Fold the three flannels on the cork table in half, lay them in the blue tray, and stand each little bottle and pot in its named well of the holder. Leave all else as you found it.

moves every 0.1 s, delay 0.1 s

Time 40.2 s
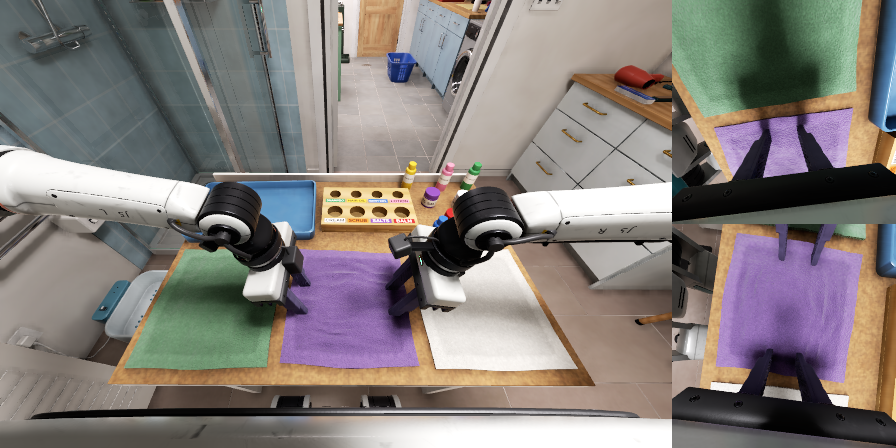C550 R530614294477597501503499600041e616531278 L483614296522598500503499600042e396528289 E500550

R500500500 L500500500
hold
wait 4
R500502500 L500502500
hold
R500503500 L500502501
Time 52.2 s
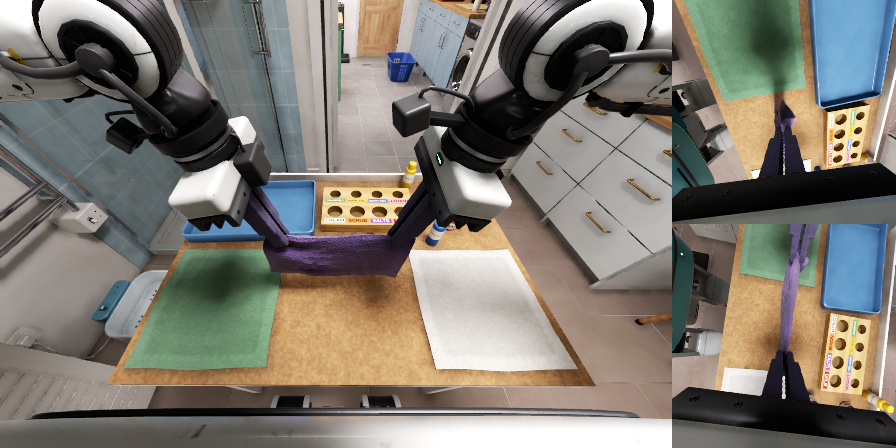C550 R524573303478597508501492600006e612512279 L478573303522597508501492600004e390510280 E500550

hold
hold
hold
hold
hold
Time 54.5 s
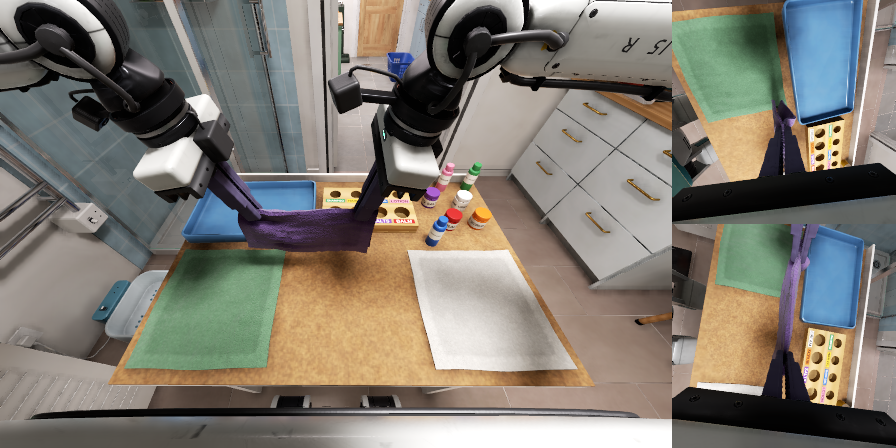C550 R511571316478596515500484599006e597509289 L465571316522596516500484599004e382514273 E500550

R479498523505500501500 L479499523505500500500
R480498524504499500495 L480499524505499500500
R480499524504499500500 L480499524505499501500
R480499524505500500500 L480499524504499501500
R481499524505500501500 L481499524504499500500
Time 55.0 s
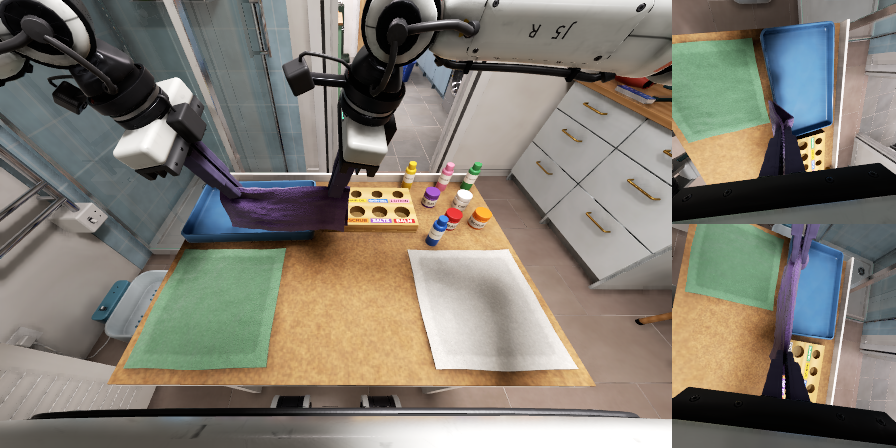C550 R498570331478595523498476597006e585507294 L452570330522594525499475597004e378517269 E500550

R481499525505500501500 L481499524505500500500e497501496
R481500525504499500500 L481499525505500500500e498500497
R481500526505499500500 L481499526505499500500
R481500528505500500500 L481501527505499500500
R481501530506500501500 L480501529506499501500
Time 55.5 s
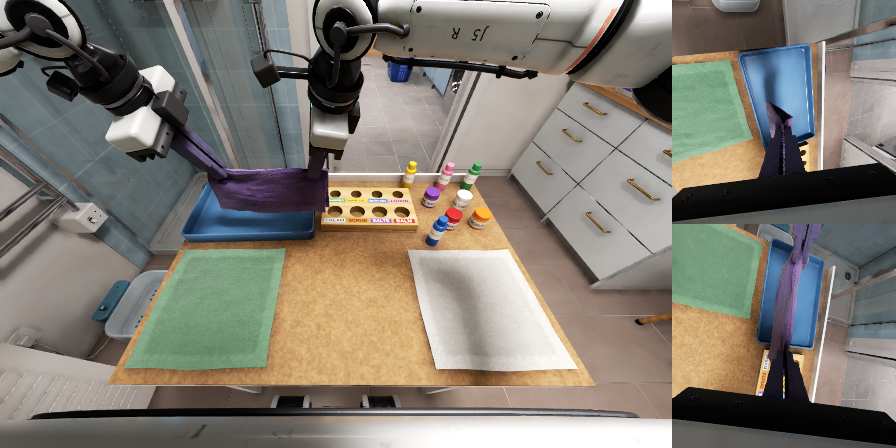C550 R487569345477592530498468595004e573509297 L441569344522592532498468595004e377518267 E500550

R480502531506500501500 L479502531506500501500
R480503532506500500500 L480503531506500500500
R480504532506499500500 L480504531506499500500
R481505530506499500500 L481504530506499500500
R484505529506500500500 L484505528505499500500
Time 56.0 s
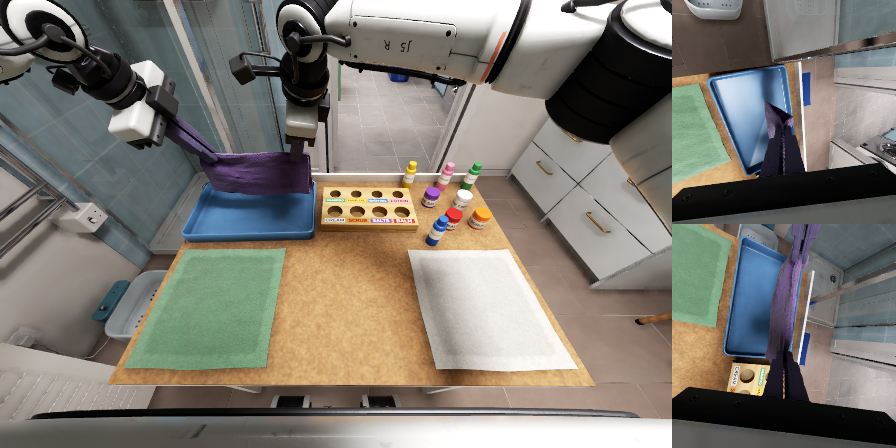C550 R476571362477589538497460592004e558513300 L430571361521589541498459591004e378521270 E500550

R485506526505500501500 L485507525505500501500
R488508521504500501500 L488508521504500501500
R492510517503500500500 L492510516
R496513512 L496513512e504502505
R499517508 L498517507501500500500
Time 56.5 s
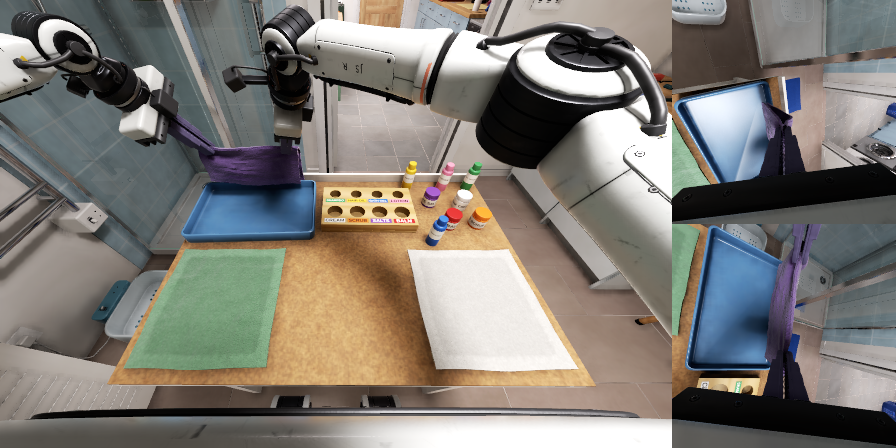C550 R469575375476586544497454589004e544519299 L423575374521586546498453588004e380524274 E500550

R500515505 L500514504
R500510502 L500510502
L500505501
hold
hold
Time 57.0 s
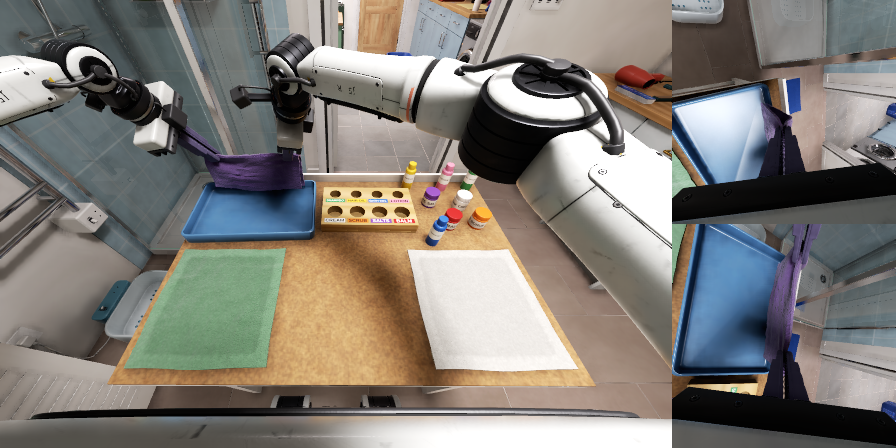C550 R468582377476586545497453588004e543523300 L422582376521586547498453588004e381526275 E500550

R500500500
hold
R500500500501500500500
hold
hold
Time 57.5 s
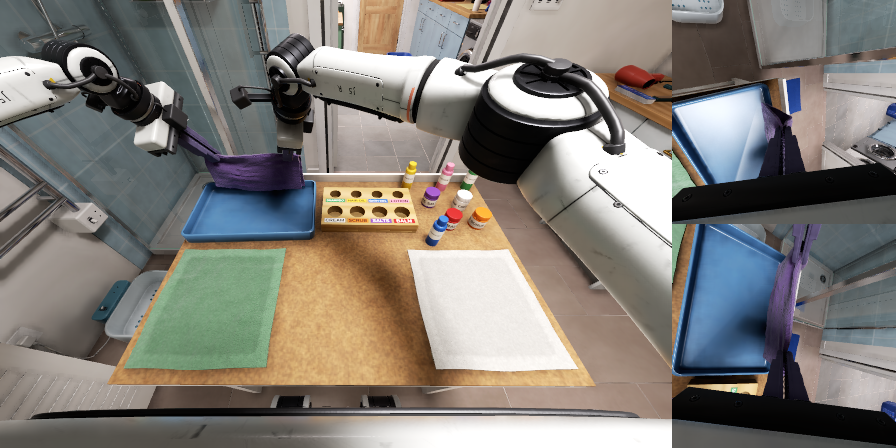C550 R468582377476586545497453588004e543523300 L422582376521586547498453588004e381526275 E500550

R500501501 L500501500
R500502501 L500502500
R500505499 L500506499
R500509498 L500509498
R501511498 L500511497
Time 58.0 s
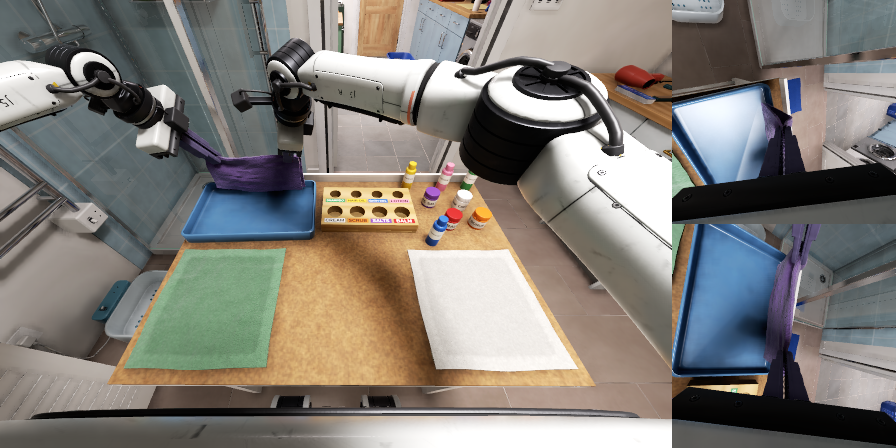C550 R468583377476586545497453588004e543523300 L422584376521586547498453588004e381526275 E500550

R501512497 L500511496
R500512495 L500511494500500499500
R500511493 L500511492
R501510491 L500510491
R500510490 L500510490
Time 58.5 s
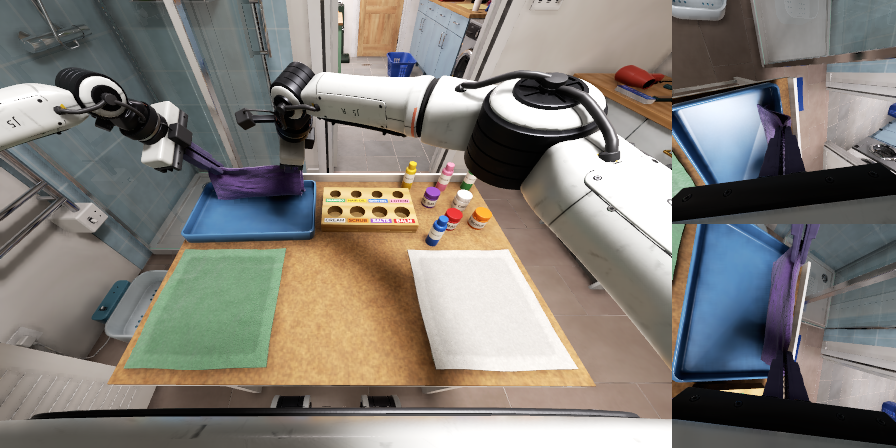C550 R469589375476586545497453588004e546525300 L422589373522586546497453588004e379528273 E500550

R500509490 L500510489
R500509490 L500509489
R500509490 L500508490
R500509490501500500500 L500509490501500500500
R500508490 L500508490
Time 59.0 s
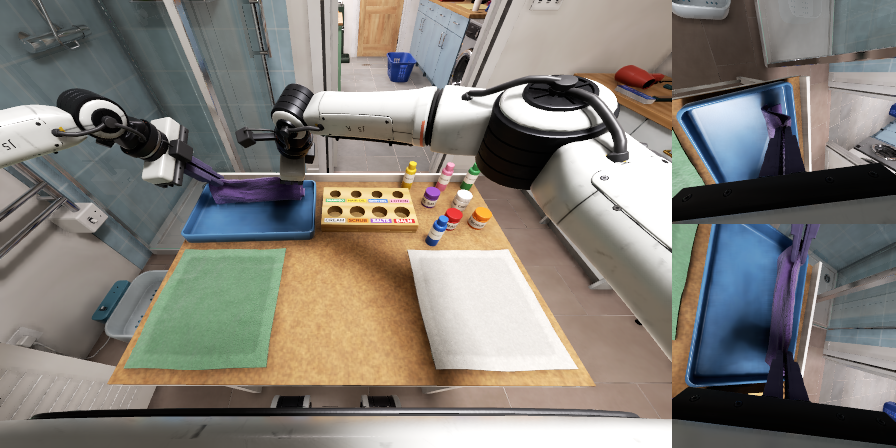C550 R469595369476586546497452588004e549526301 L423595367522586547497453588004e376530268 E500550

R500507491 L500507491501500500500
R500505493501500500500 L500505494
R500504496 L500504496
R500501498
L500500499
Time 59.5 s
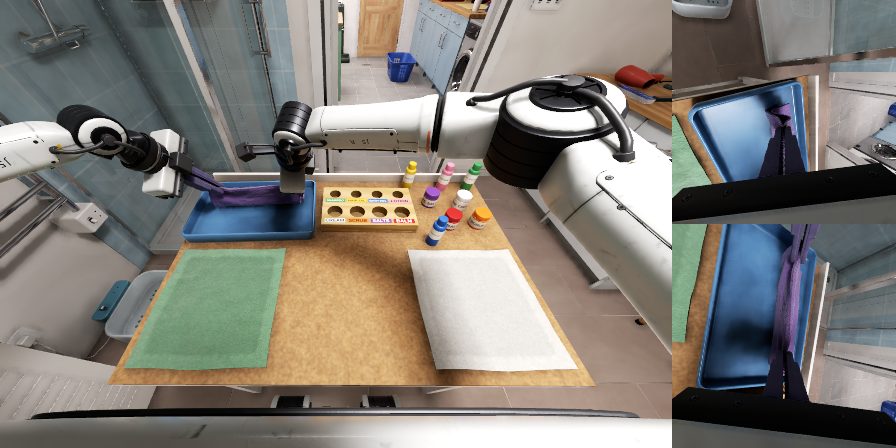C550 R469598365476585547497451587004e551526301 L423598363522585547497452588004e374531265 E500550

hold
hold
R500500500 L500500500501500500500
R500501499 L500501499
R500502497 L500502498
R501505495501501501500e502495500 L500504495501500501500
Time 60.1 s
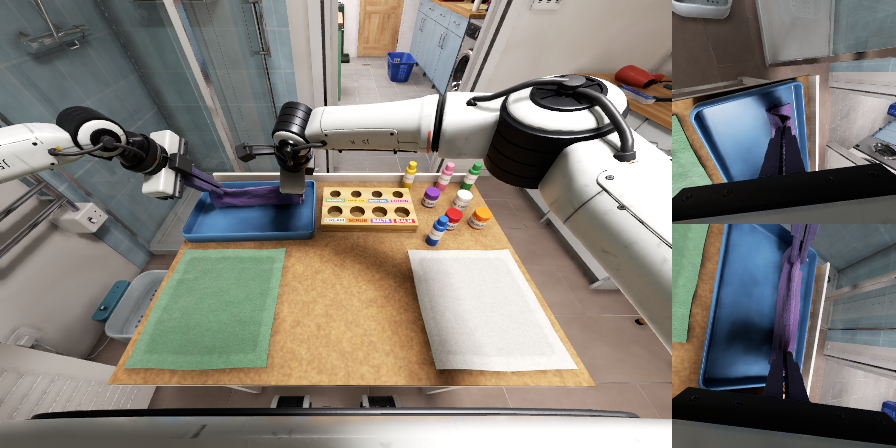C550 R469598364476585547497451587004e551526301 L423598363522585548497452587004e373532265 E500550

R501506493e503496500 L500506492502500501500
R500507490501500500500 L500508490
R500509488501500499500 L499509489501500500500
R500509488 L500509489501500500500
R501508488 L500509488
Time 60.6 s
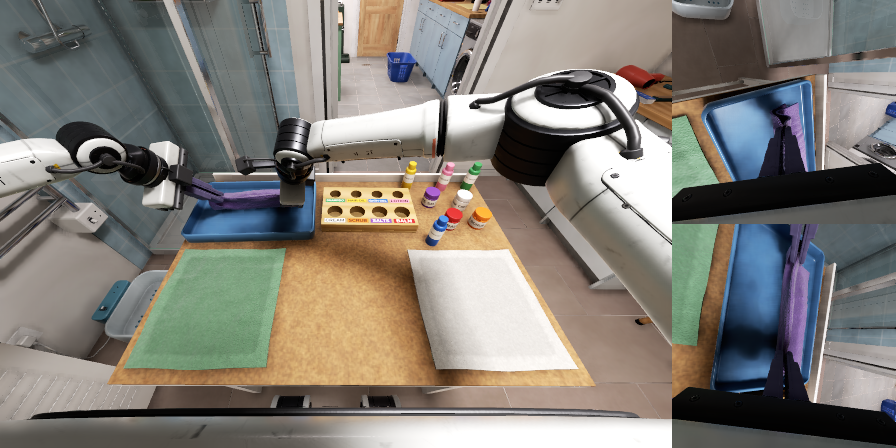C550 R469601360476584548498450587004e553525302 L423601359521584549498450587004e371533261 E500550

R501508488 L500509488
R500509487 L500509488
R500509487 L500508487
R500508488 L500508487
R500507489 L499507489
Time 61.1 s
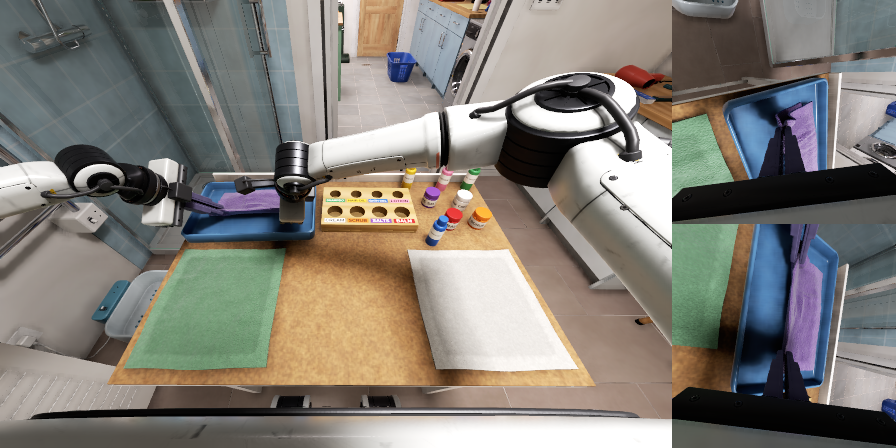C550 R469607353476584548498450587004e554526302 L423607351521584550498450586004e369534256 E500550

R500506490 L500506490e497498494
R500504493 L500504493
R500502496 L500502496
R500501498
hold
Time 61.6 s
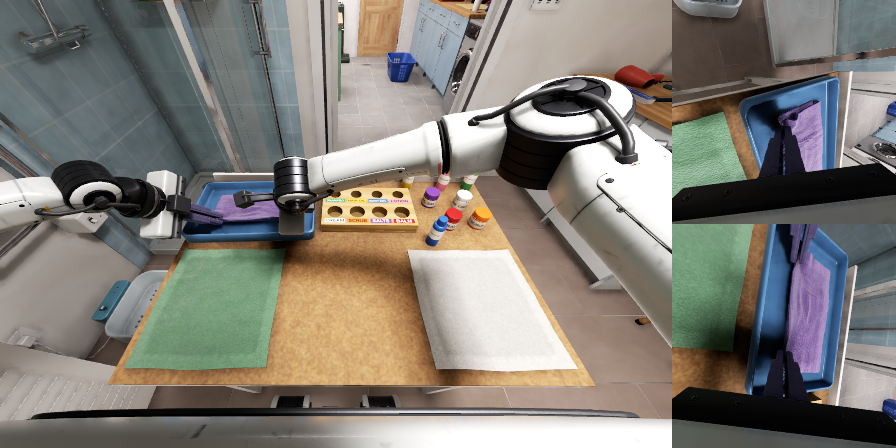C550 R469610348476584548498450587004e554527302 L423610347521584550498450586004e368534253 E500550

hold
hold
R500500500500500500520 L500500500500500500520
hold
hold
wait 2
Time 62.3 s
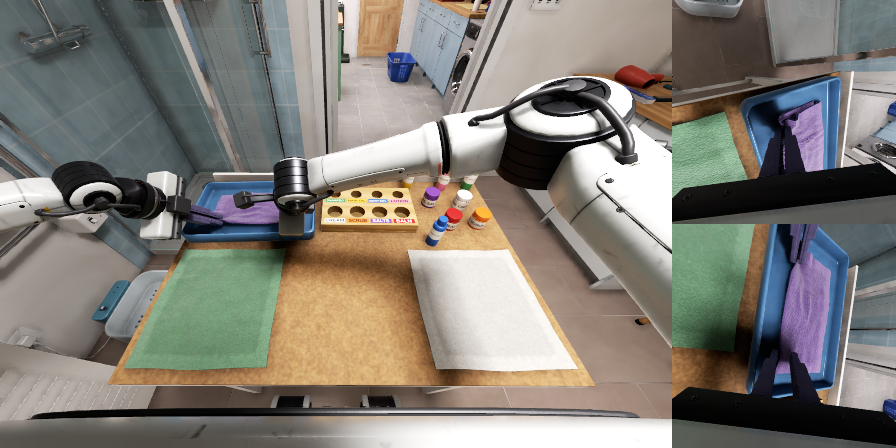C550 R469610348476585548498450587023e554527302 L423610347521584549497450587004e368534253 E500550

hold
hold
hold
R501498499 L499498499
R501495497 L499495497
R502490494501500500500 L499490494
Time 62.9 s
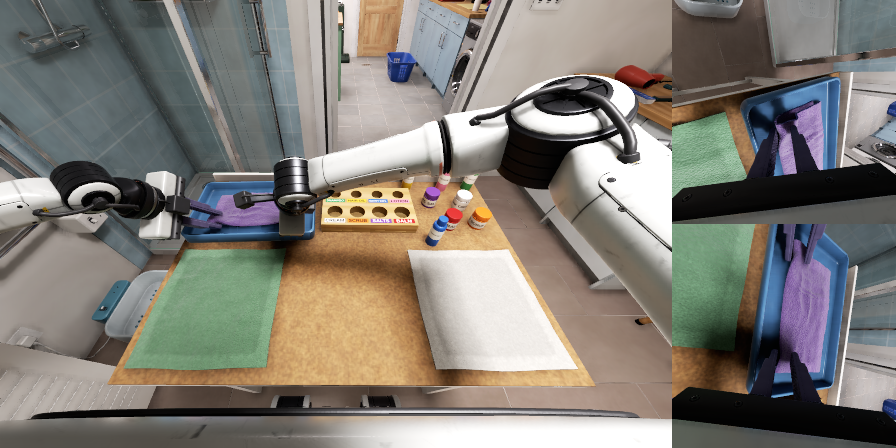C550 R469609347476584548498450587024e554526302 L422609346521584550497450586024e367534253 E500550

R503486491 L498486491
R503483489 L497483488
R503481488 L497481487
R502480487498500500500 L496480487498500500500
R500481487497500500500 L497481487497500500500
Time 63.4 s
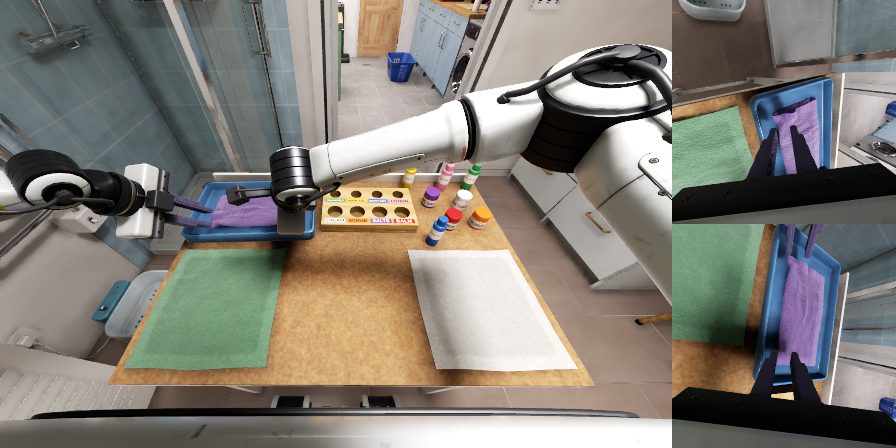C550 R471600342476584549498450586024e557521301 L421600340521584550497450586024e365533246 E500550

R499483488496500500500 L497483488496500500500
R498485489496500500500 L497485489496500500500
R499490492497500500500 L499490492497501500500
R499494495498500500500 L499494496498501500500
hold
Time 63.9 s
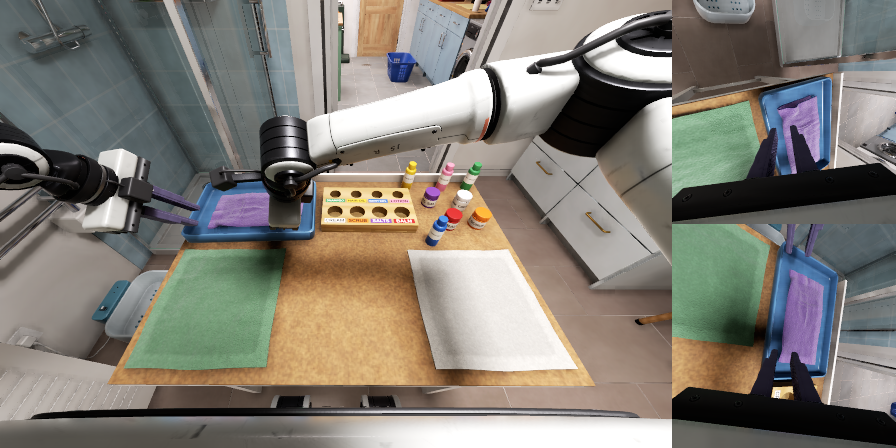C550 R470592336476587543498455589024e559516300 L420592335521587544498455589024e364531242 E500550

hold
R499500500 L500500500
hold
L500500499
R500500497499500500500 L500500497499500500500
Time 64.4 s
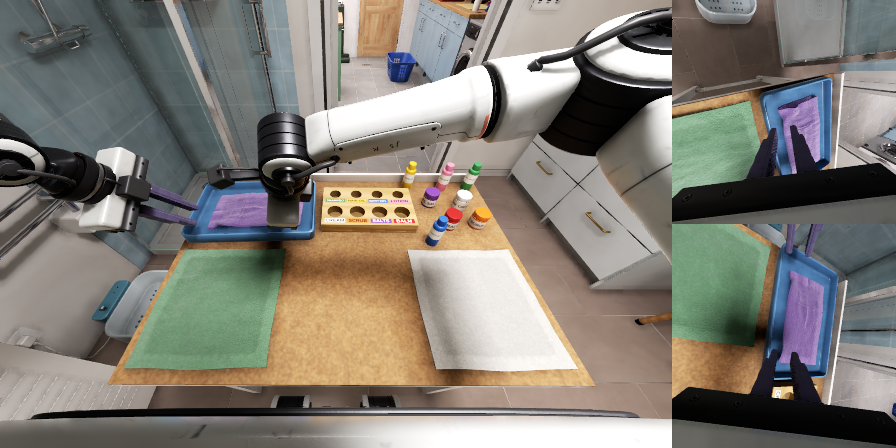C550 R470592336476587543498456590024e559516300 L419592334521587544498456590024e364531242 E500550

R499501493497500500506 L499500493497500500506
R496501486495500500500 L498500487495500500500
R494501480494500500513 L497501482494500500513
R494502476493501499500 L496502477493500499500
R494503474491501499506 L495503475492500499506
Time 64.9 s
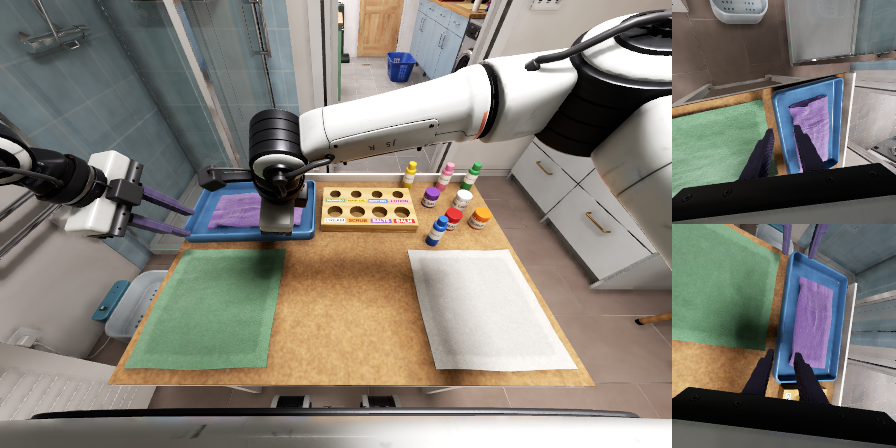C550 R468592329476590536498463593037e558516300 L418592328521591537498463593037e364531240 E500550

R493503474491500500500 L496503475491501500500
R494503475492500500506e494501500 L496504475491501500506
R494504475492500500500e494501500 L497504476491500500500
R494504476492500500506 L497504477492500500506
R495505477492501500500 L497504478492500500500
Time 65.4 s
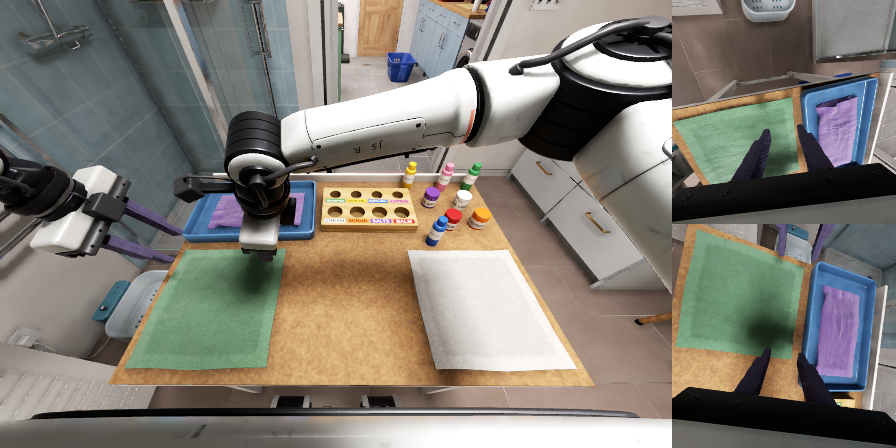C550 R465594316477595523499477597049e554517300 L416594315522595523498477597049e363532235 E500550

R495505478492501500500 L497505478492501499500
R495508478492500499500 L497509478492501500500
R496512477492500499505 L498512478492500500505
R496516478492500500500 L498516479492500500500
R496519480493500501500 L498519481493500500500
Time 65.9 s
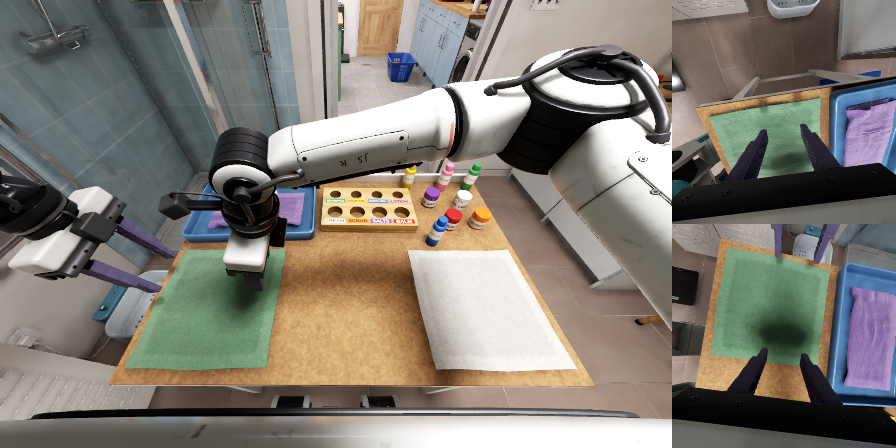C550 R462599302478597506500493600060e551521301 L415599301523597507499493600060e362533232 E500550

R497521487495500500500 L499521486495500500500
R499522492497500500500 L499521492497500500500
R500521497 L499521496
R500518499 L500519499
R500513500 L500513500
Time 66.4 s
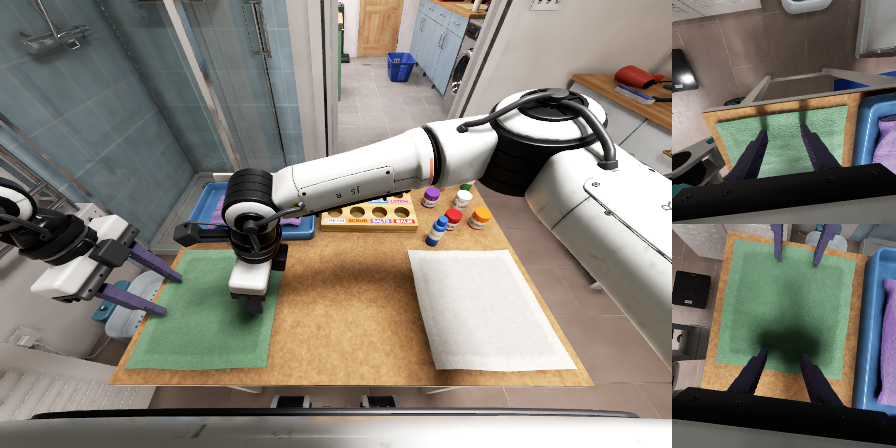C550 R461611296478597500500500600060e549529301 L414611296523597500499500600060e362534231 E500550

R500507500 L500507500
R500503500
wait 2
L500500500
hold
R500501500 L500501500
R500503500 L500502500
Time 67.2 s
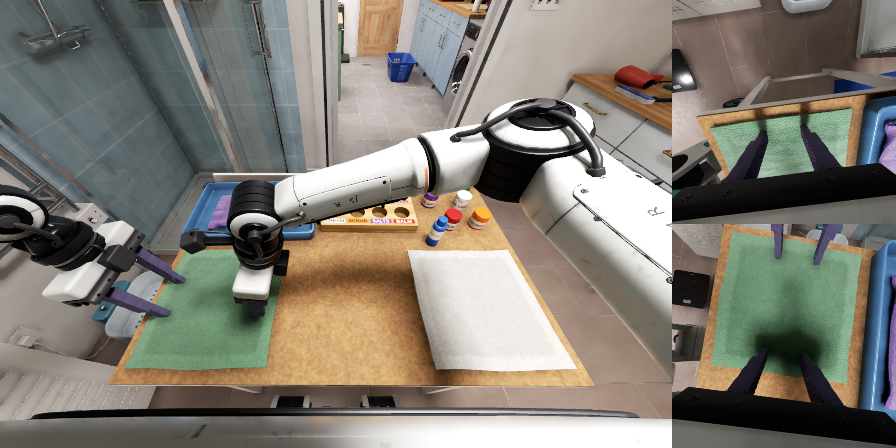C550 R461614296477597500500500600060e549531301 L414614296523597500499500600060e362534231 E500550

R500504500 L500502500
R500504500 L500502500
hold
hold
L500502500
hold
L500502500
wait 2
R500503500500500500490 L500502500500500500490
R500503500500500500490 L500502500500500500490
R500503500500500500490 L500502500500500500490
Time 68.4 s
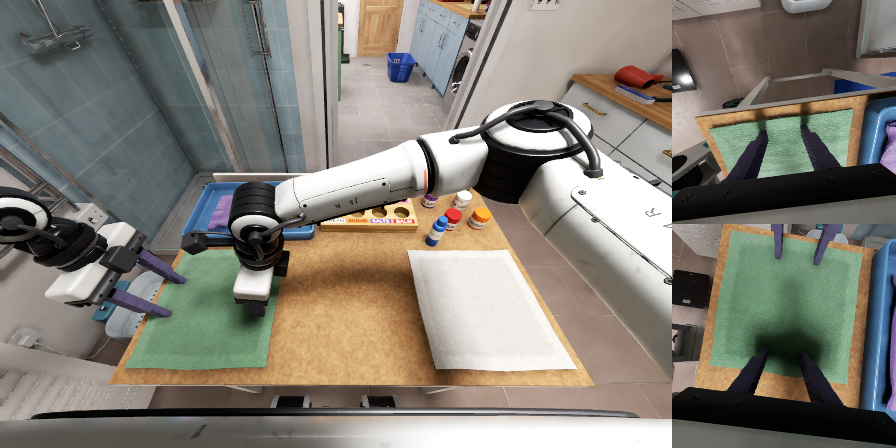C550 R461615296477597500500500600060e549531302 L414614296523597500499500600060e362534232 E500550

hold
hold
hold
R500503501500500500493 L500503500499500500493
hold
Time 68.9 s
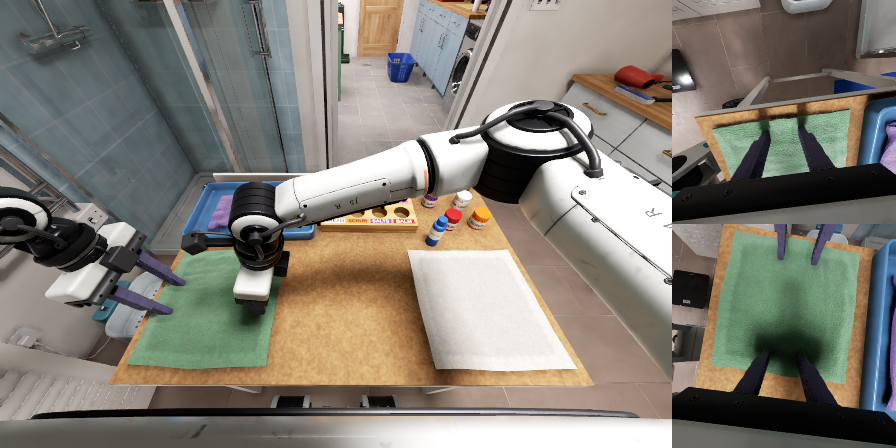C550 R461615296477597500500500600051e549531302 L414614296523597500499500600050e362534232 E500550

L500502500
R500504501 L500502500500500500504
R500500500 L500501500
hold
hold
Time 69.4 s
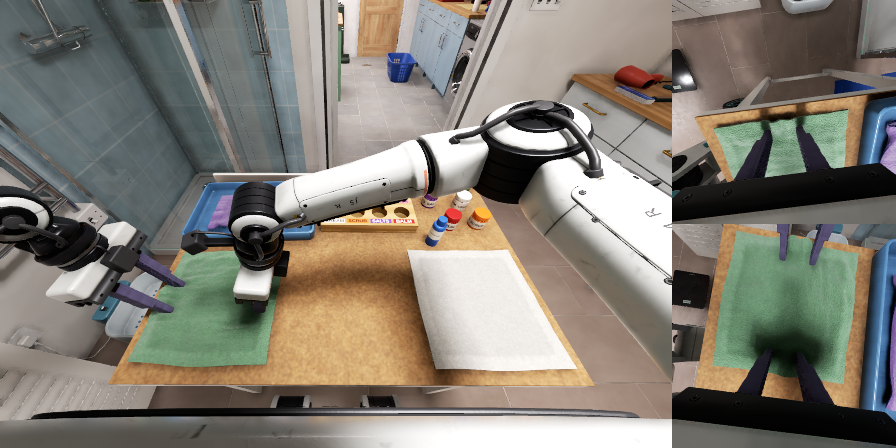C550 R461614296477597500500500600044e549531302 L414614296522597500499500600044e362534232 E500550

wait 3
R500502501
R500503501 L500503500
R500503500
hold
R500504501
R500504501500500500492 L500503500500500500491
hold
hold
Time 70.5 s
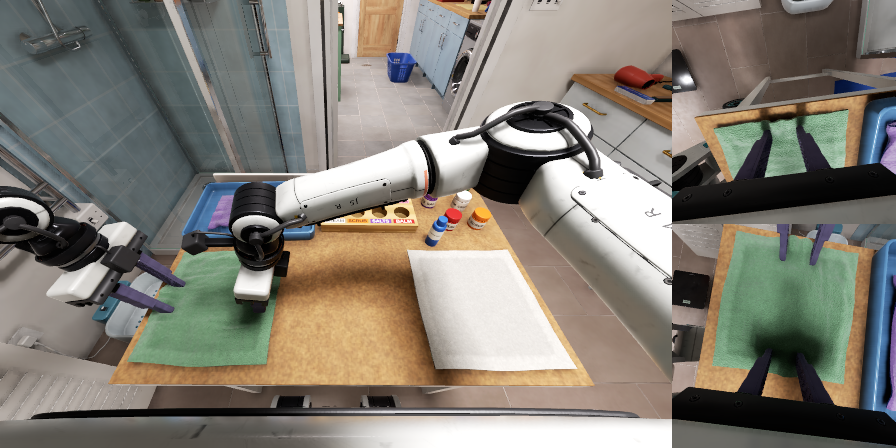C550 R461615296477597500500500600044e549532302 L414615296522598500499500600044e362534232 E500550

hold
hold
hold
R500503500500500500492 L499503500499500500492
hold
